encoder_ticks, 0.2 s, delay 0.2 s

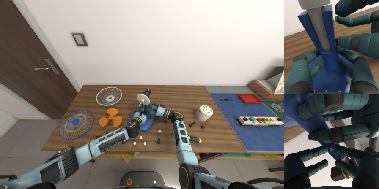R joints 9 -9 10 74 -96 70 26, 535 -29 137, 46 89 3, -73 35 59, 14, tips 19 -15 109, 19 15 109, -19 16 109, -19 -16 109. L joints 22 20 -65 92 -27 -42 147, 528 -16 69, 83 -32 -46, -43 -89 -14, 28, tips 19 19 130, 19 -25 130, -19 -23 130, -19 27 131. Torso joints 781. Base. Head 0 47. Camera 132 0 681, 68 0 -73, 0 -100 0
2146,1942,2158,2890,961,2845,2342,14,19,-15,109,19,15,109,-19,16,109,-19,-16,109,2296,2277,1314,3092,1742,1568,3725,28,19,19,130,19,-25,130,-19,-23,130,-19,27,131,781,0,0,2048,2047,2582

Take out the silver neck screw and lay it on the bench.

2147,1942,2158,2890,961,2845,2342,0,19,-7,109,19,7,109,-19,8,109,-19,-8,109,2286,2274,1315,3083,1709,1576,3740,14,18,-15,109,20,27,84,-17,29,90,-17,-27,96,780,0,0,2048,2047,2582
